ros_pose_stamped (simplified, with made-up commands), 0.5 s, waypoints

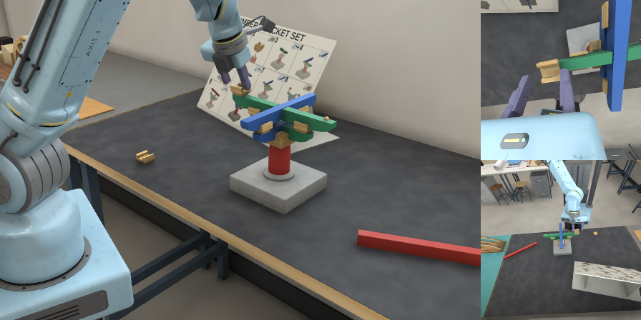R 515 93 1042, 39 12 -91, 30 -96 1, 47. Base. Camera 14 -752 1352, 45 77 -45, 86 -50 0
pose: {position: {x: 0.5149, y: 0.0929, z: 1.0416}, orientation: {x: -0.967, y: -0.147, z: -0.206, w: 0.028}}
gripper: {position: 0.0471}
base: {forward: 0.0000, left: 0.0000, turn_left: 0.000}

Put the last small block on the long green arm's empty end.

pose: {position: {x: 0.4682, y: 0.1377, z: 1.0482}, orientation: {x: -0.967, y: -0.148, z: -0.206, w: 0.028}}
gripper: {position: 0.0475}
base: {forward: -0.0002, left: 0.0005, turn_left: 0.000}
